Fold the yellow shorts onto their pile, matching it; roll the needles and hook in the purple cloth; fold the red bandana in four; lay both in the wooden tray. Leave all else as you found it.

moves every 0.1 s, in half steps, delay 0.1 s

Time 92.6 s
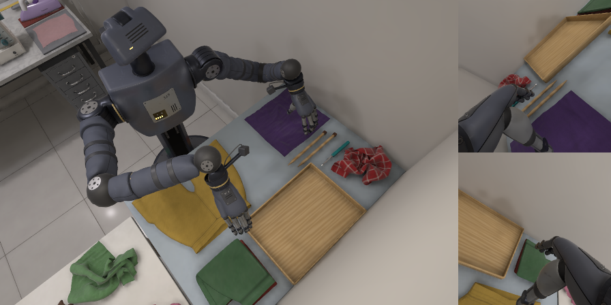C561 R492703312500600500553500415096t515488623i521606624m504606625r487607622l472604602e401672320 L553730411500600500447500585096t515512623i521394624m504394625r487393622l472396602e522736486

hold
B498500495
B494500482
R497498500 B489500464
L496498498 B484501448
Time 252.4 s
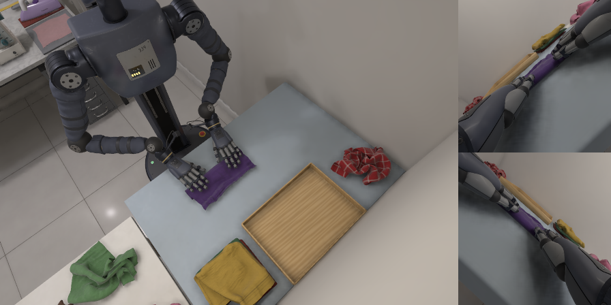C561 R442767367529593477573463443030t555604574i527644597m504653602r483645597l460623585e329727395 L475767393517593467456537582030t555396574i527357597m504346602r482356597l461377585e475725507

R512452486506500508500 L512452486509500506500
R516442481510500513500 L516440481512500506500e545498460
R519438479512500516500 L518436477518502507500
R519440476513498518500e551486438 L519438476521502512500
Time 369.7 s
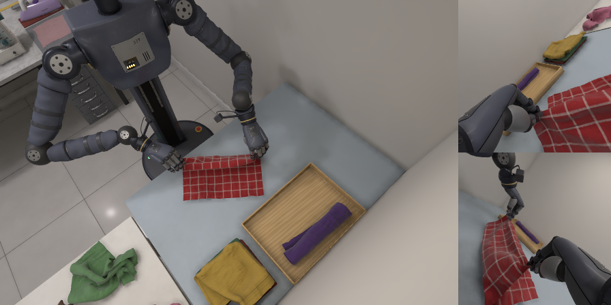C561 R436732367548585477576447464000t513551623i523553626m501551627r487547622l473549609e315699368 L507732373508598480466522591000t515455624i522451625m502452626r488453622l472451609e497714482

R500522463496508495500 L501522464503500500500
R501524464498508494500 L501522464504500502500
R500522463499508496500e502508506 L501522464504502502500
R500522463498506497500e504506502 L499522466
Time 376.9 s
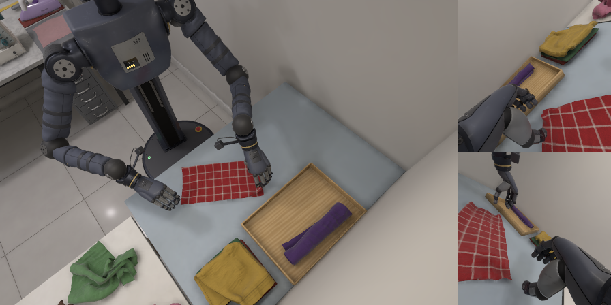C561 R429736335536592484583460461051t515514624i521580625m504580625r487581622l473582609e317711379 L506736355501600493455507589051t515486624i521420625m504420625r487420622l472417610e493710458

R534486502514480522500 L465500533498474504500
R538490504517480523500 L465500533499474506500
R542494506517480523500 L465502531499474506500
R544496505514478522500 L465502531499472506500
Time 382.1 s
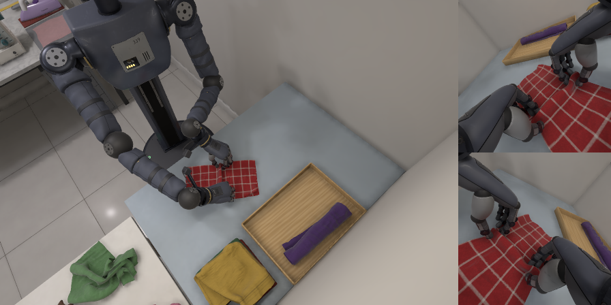C561 R475754346498599517593495536014t515530625i521555626m504562625r487556622l472559609e391693369 L473754375500598483403504526013t515471624i521445626m505440625r487444622l472440610e465728467

Rt499506500i500494499m500495500r500493499l500494500 Lt500495500i500507498m500505500r500506500l500506500
Rt499506500i500494499r501494499l501494500 Lt499494500m500506500r500506500l500506500
Rt499507499m500495500l501495500 Lt499493500i500503499m500501500l500505499
Rm500495500 Lt499493499m500499499
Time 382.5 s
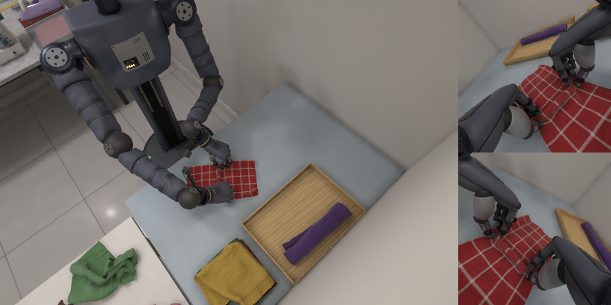C561 R475754346498599517593495536005t516534625i521550626m504557625r487549622l472552610e391693369 L473754375500598482404505526005t516467625i521451625m504444626r487451622l472448610e465728467

Rt499503499m500495500r500499500 Lt500491497i500504498m500504498
Rt500511497i499496499m500499499 Lt501478492i498513495m500509497
Rt502524491i498489496m500496498 Lt503467484i497520491m501512496
Rt504536483i498482492m500493496 Lt504464481i497523489m501511495
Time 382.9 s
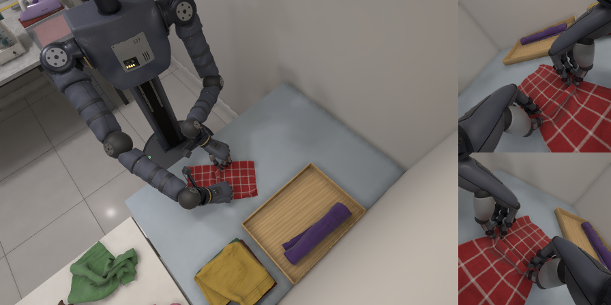C561 R475754346498599517593495536001t516535625i521550625m504553625r488547621l473549610e391693369 L473754375500598483404504526001t516463624i521449626m504446625r487454622l472451609e465728467

Rt504538480i498478489m500492495
Rm501492496
Lm500508496
Lt503464482
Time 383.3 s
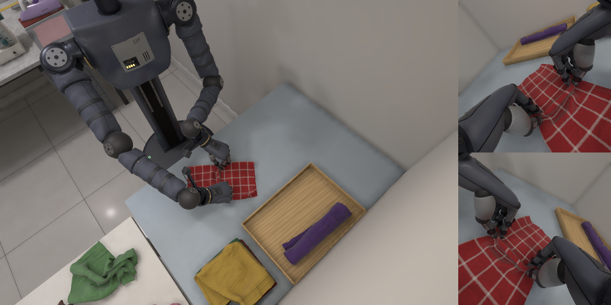C561 R475754346498599517593495536000t516539624i521551626m504553624r488547621l473549610e391693369 L473754375500598483403504526000t516462624i522449626m505450624r487454622l472451609e465728467

hold
Li496524488m501508496
Lt503465481
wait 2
R499500498 L501500502
R498494497 L501494502
R499482496 L502482499
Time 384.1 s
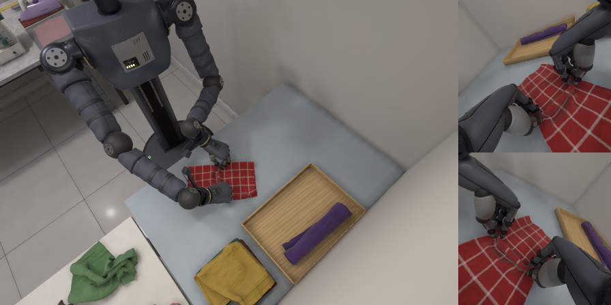C561 R475754346498599517593496536000t516539624i521552626m505553624r488547621l473549610e390693369 L473754375500598483403504526000t517461624i522448626m505450624r487454622l472451609e465728467

R500466497499500498500 L500468500500500497500e509494488
R500454500 L498454501e511492484
R498446501500500497500 L498446501500500497500e509492481
R499438498500502497500 L498438501500500497500e506490478
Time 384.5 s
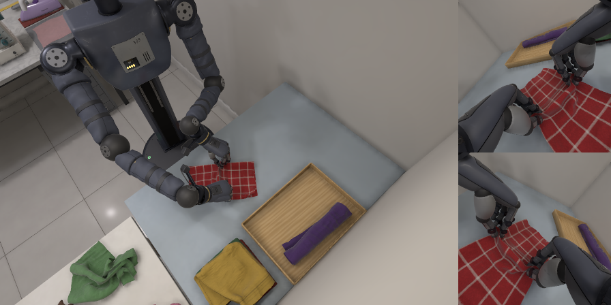C561 R475748346499599517593495536000t516539624i521552626m505552624r488547621l473549610e388693367 L473748375501599483404505526000t516461624i522448626m505450624r487454622l472451609e467727465

R499430498499504496500 L500432500499502496500e511486474
R498424497500508493500 L504424499500508493500
R499420496500512490500 L510420497501514492500
R501420494500514490500 L516420495500514490500
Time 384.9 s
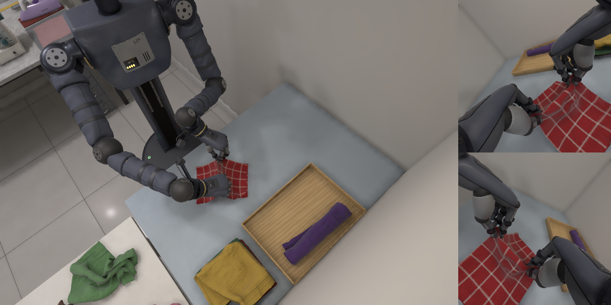C561 R475734345503599516594492533000t516539624i521552626m505552624r488547621l473549610e382692363 L473733375504598483404509528000t516461624i522448626m505450624r487454622l472451609e469725459

R503426490500514490500 L520428493500514490500
R503440490500516490500 L523444491498516491500
R504458492500518493500 L524458489500518493500
R504470492499522496500 L526470491498522494500
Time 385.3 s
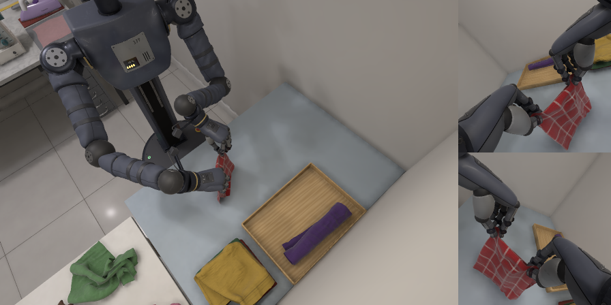C561 R475718344512598515596485523000t516539624i521552626m505552624r488547621l473549610e377691360 L478718373509598482409515539000t516461624i522448626m505450624r487454622l472451609e475720454

R505476494499524496500 L526476491496524495500
R506480495498524494500 L524480489498524497500e538486514
R508482494496524495500 L526482488498526497500e538484514
R507482492498524497500e488498494 L529482486498526497500
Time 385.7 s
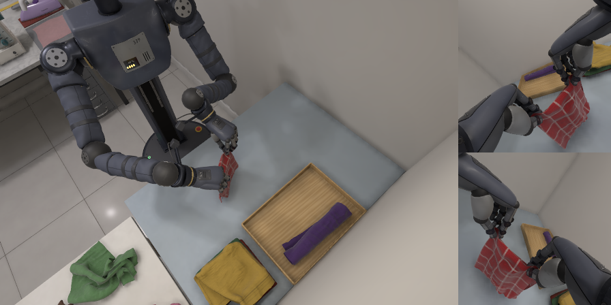C561 R477713342518598512598481506000t516539624i521552626m505552624r488547621l473549610e374693359 L483713371509597479417519553000t516461624i522448626m505450624r487454622l472451609e482717456

R508484494498526497500 L531484485498524497500
R511484494498526497500 L533486483496524495500
R511486494499524496500 L533486483496526495500
R512488496496524495500 L534488482498526497500
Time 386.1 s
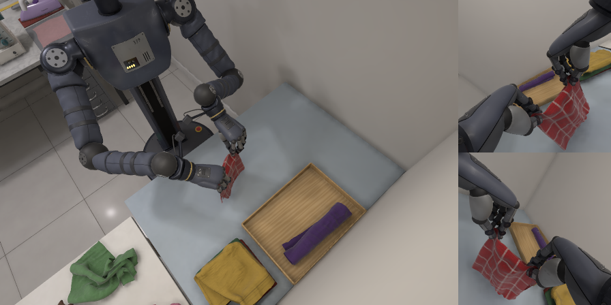C561 R479709341522597507597479488000t517539624i521552626m505552624r488547621l473549610e372693359 L489709367508597476429522567000t516461624i522448626m505450624r487454622l472451609e489714459

R512490496496524495500 L536488481498526497500
R514490495498524497500 L537490480498524497500
R514492495498526497500 L539492479498524497500
R516494495498526497500 L541494478495524496500
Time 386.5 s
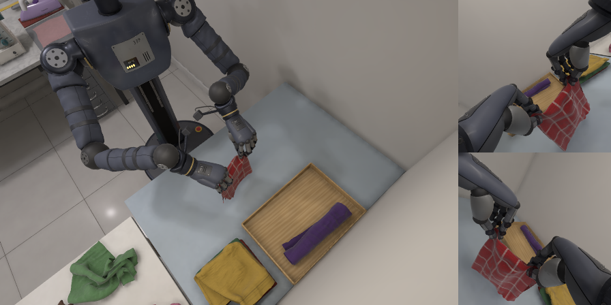C561 R482706339526597501592475471000t517539624i521552626m505552624r488547621l473549610e373694360 L497707363506596474444525579000t516461624i522448626m505450624r487454622l472451609e495710461

R515496497498524497500 L539494479495524496500
R514496495498520497500 L536496481498522497500
R512498496498518497500 L531496482498518497500
R509500496498516497500 L525500484498514497500
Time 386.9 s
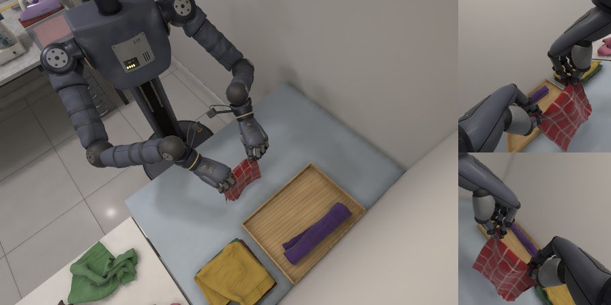C561 R485705338528596494585472456000t517539624i521552626m505552624r488547621l473549610e377695362 L505705358504596471459528587000t516461624i522448626m505450624r487454622l472451609e500706463

R506500498499512498500 L520500487499510498500
R503498498 L514498492499508498500
R502498499500504500500 L508498497
R502500499
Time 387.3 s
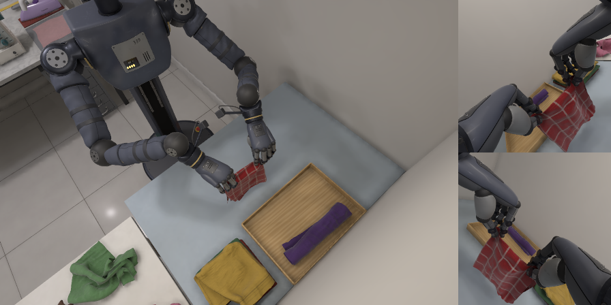C561 R487705337529595491581471449000t517539624i521552626m505552624r488547621l473549610e379696363 L510705355502595470467529590000t516461624i522448626m505450624r487454622l472451609e502704463

L500500500500500500500
hold
hold
hold
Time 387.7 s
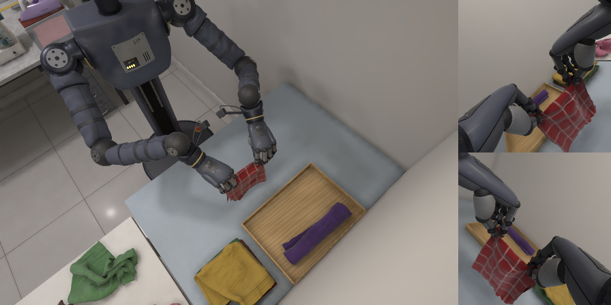C561 R487705337529595491580471448000t517539624i521552626m505552624r488547621l473549610e379696364 L510705355502595470468529590000t516461624i522448626m505450624r487454622l472451609e502704463

hold
hold
hold
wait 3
B503500502
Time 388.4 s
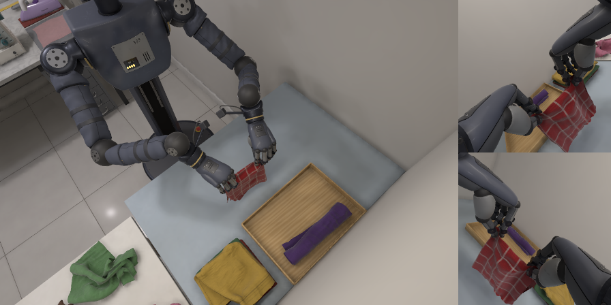C561 R487705337529595491580471448000t517539624i521552626m505552624r488547621l473549610e379696364 L510705355502595470468530590000t516461624i522448626m505450624r487454622l472451609e502704463

B512500507
B525500514
R504504495500500500500 B538501522
L509508496 B549501529
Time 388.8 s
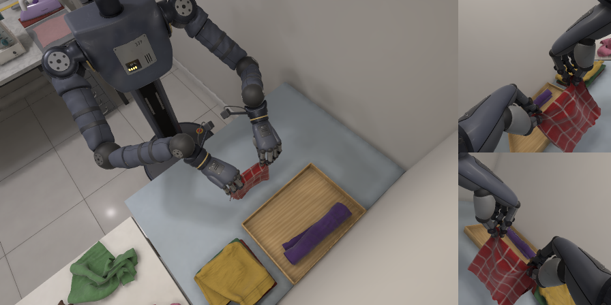C561 R494704335529595491581470450000t517539624i521552626m505552624r488547621l473549610e384696359 L516704354504595469466530589000t516461624i522448626m505450624r487454622l472451609e505704461

B557502532
R504502499 B560502533
B560502533
B556502531
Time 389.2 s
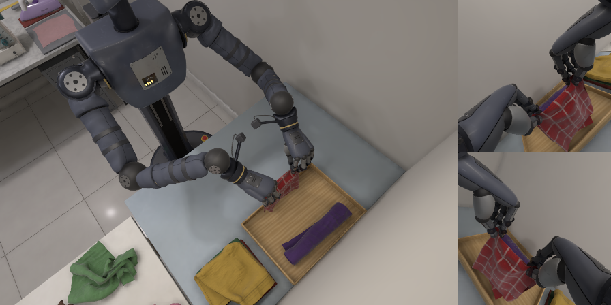C561 R522706326530595494586471458000t517539624i521552626m505552624r488547621l473549610e408696341 L543705347506595470457529585000t516461624i522448626m505450624r487454622l472451609e519704454

B548501527
B538501521
L495494504 B525500514
R491494502 B511500507
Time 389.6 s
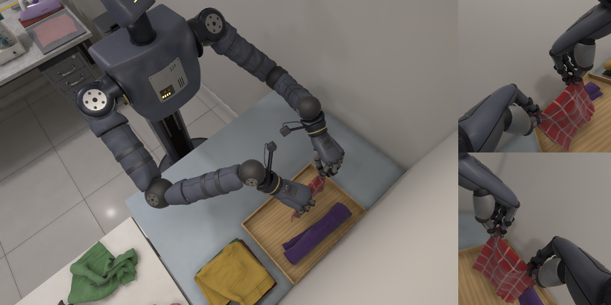C561 R545706320530595497589471465000t517539624i521552626m505552624r488547621l473549610e431696326 L564706343508595471450529582000t516460624i522448626m505450624r487454622l472451609e533704447

L492494503
hold
hold
R502502499
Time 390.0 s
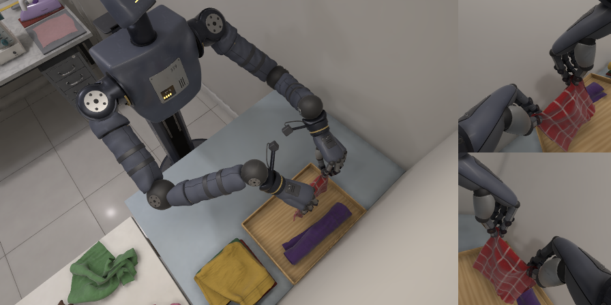C561 R545705320530595497589470465000t517539624i521552626m505552624r488547621l473549610e434696324 L564705343509595471450530581000t516460624i522448626m505450624r487454622l472451609e534704446

hold
hold
hold
hold
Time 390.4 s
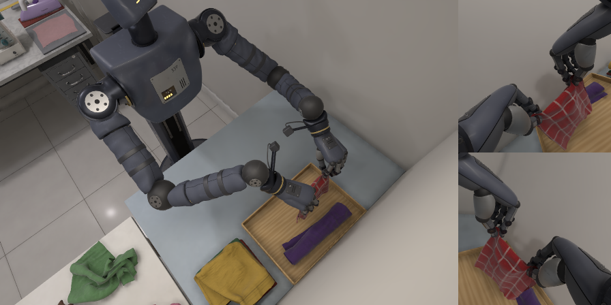C561 R546705320530595497589471465000t517539624i521552626m505552624r488547621l473549610e434696324 L564705343509595471450529581000t516460624i522448626m505450624r487454622l472451609e534704447

R500500500 L500500500
hold
hold
hold
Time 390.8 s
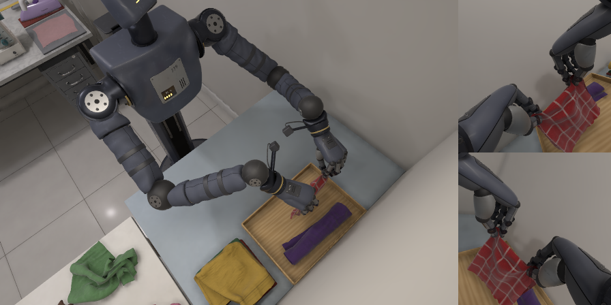C561 R546705320530595497589471465000t517539624i521552626m505552624r488547621l473549610e434696324 L564705343509595471450529581000t516460624i522448626m505450624r487454622l472451609e534704447

hold
hold
hold
hold
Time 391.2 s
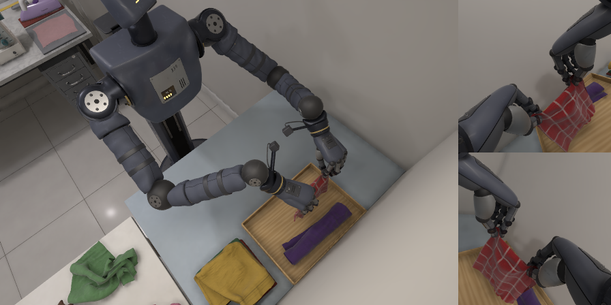C561 R545705320530595497589471465000t517539624i521552626m505552624r488547621l473549610e434696324 L564705343509595471450529581000t516460624i522448626m505450624r487454622l472451609e534704447

hold
hold
hold
hold
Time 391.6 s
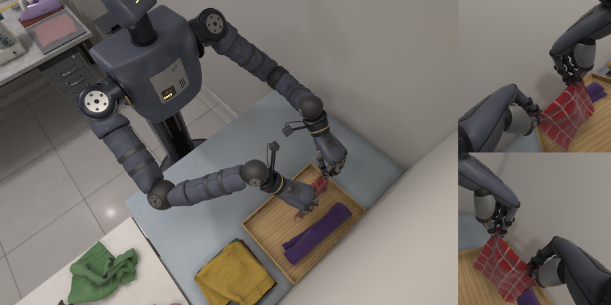C561 R545705320530595497589471465000t517539624i521552626m505552624r488547621l473549610e434696324 L564705343509595471450530581000t516460624i522448626m505450624r487454622l472451609e534704447

hold
hold
hold
hold
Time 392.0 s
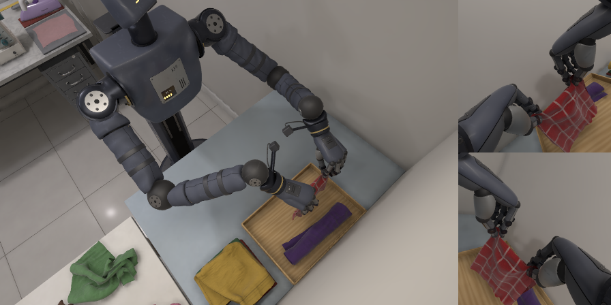C561 R545705320530595497589471465000t517539624i521552626m505552624r488547621l473549610e434696324 L564705343509595471450530581000t516460624i522448626m505450624r487454622l472451609e534704447

hold
hold
hold
R502500499 L502500499
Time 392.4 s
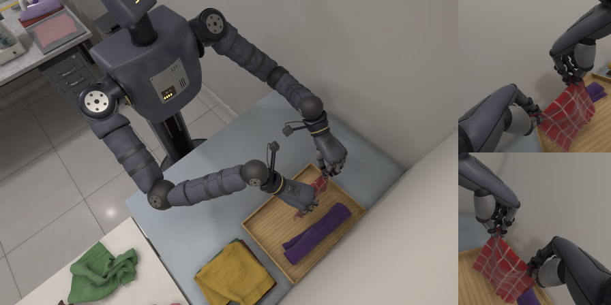C561 R545705320530595497589471465000t517539624i521552626m505552624r488547621l473549610e434696324 L564705343509595471450530581000t516460624i522448626m505450624r487454622l472451609e534704447

R505500496499502498500 L506500495499502498500
R510498493498502497500 L511498492498502497500
R512500489495502496500 L516498488498502497500
R517500485495504496500 L523500483495504496500
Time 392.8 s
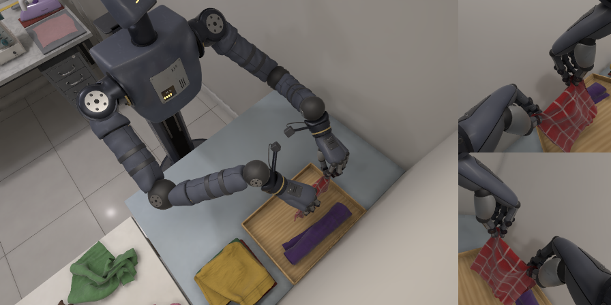C561 R547705319532595495588469465000t517539624i521552626m505552624r488547621l473549610e435696324 L566705341510595470451531582000t516460624i522448626m505450624r487454622l472451609e535704446

R521502482495506494500 L527502480494506495500
R526500478494508492500 L532502476492506493500
R528502477491508492500 L534502472491508492500
R528502477491508492500 L536502471490508490500
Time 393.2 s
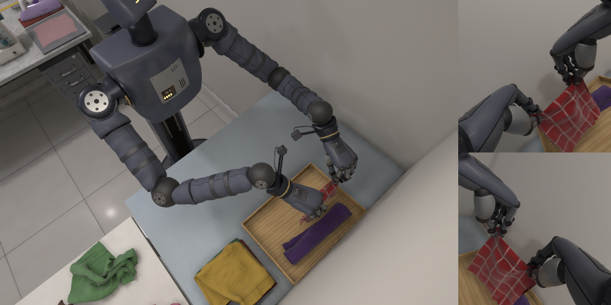C561 R552705315535593490585463462000t517539624i521552626m505552624r488547621l473549610e437695326 L572706336512593465456537582000t516460624i522448626m505450624r487454622l472451609e535702444

R525504477491508492500 L536502471490508490500
R525502477490508490500 L531504472490508490500
R522506476490508490500 L529504471490508490500
R519514476491508492500 L529512471491508492500
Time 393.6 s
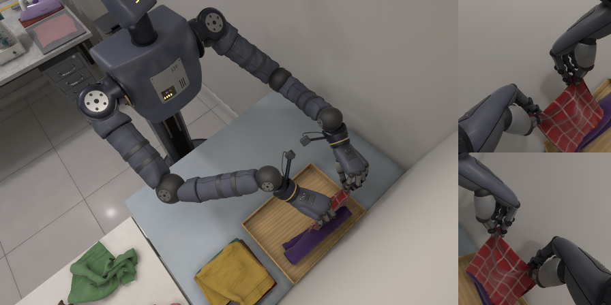C561 R558706310541589481580455460000t517539624i521552626m505552624r488547621l473549610e441695328 L579706330516589458464545582000t516460624i522448626m505450624r487454622l472451609e536700440

R519522479492508493500 L527522473492506493500
R513530483496506495500 L520530480496506495500
R505536494498504497500 L508536491
R494536505500502500500 L496536505500502500500
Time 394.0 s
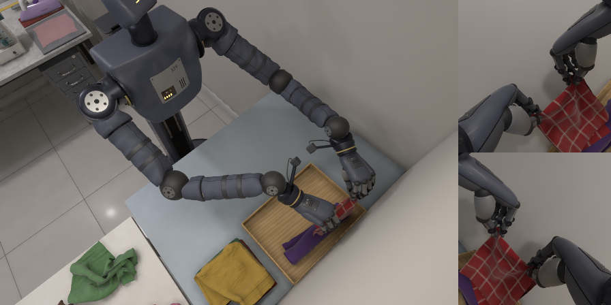C561 R562711305543587476576450458000t517539624i521552626m505552624r488547621l473549610e443696331 L584711324517587454470549582000t516460624i522448626m505450624r487454622l472451609e536699437

R485532516501502502500 L487534517
R478530524 L479530525501500502500
R473530530502500503500 L475530533504500502500
R471532534 L472530536
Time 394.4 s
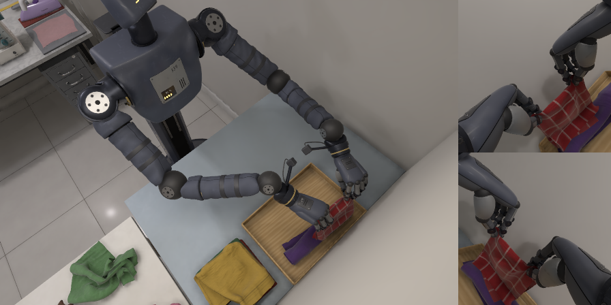C561 R559718309543587476576451457000t517539624i521552626m505552624r488547621l473549610e440701334 L581718328516587454470548582000t516460624i522448626m505450624r487454622l472451609e534702440

R469532538504500502500e471528504 L470530537502500503500
R469530538504500502500e471528504 L469532538502500503500
R467530537502500503500 L469530538504500502500
R471530534502500503500 L472530536504500502500
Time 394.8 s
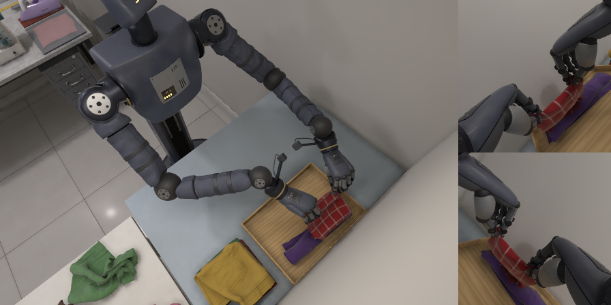C561 R552725317541589478577454456000t517539624i521552626m505552624r488547621l473549610e434707335 L574725336515589456469546583000t516460624i522448626m505450624r487454622l472451609e531708449

R474530532504500502500 L475530533502500503500
R474530529504500502500 L475532531502500503500
R474532529502500503500 L475532531504502502500
R474532529502500503500 L475530531504502502500
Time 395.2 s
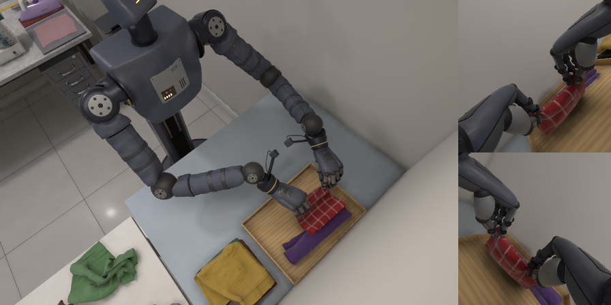C561 R546732324540590480578456455000t517539624i521552626m505552624r488547621l473549610e429713338 L568732343513590458469544584000t516460624i522448626m505450624r487454622l472451609e528712457

R474530529502500503500 L475530531504500502500
R476530528504500502500 L477530529502500503500
R477528527504500502500 L477528527502500503500
R479524523502500503500 L481524524504500502500
